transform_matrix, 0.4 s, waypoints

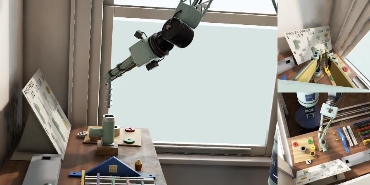R 808 -88 305, 63 -51 -58, -62 -78 0, 11. Camera 887 1665 674, -10 -97 -24, -99 9 7
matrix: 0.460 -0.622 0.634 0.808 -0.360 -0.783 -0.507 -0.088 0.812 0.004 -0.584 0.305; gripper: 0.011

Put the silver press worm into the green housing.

matrix: 0.473 -0.593 0.651 0.804 -0.345 -0.805 -0.482 -0.058 0.810 0.003 -0.586 0.287; gripper: 0.000
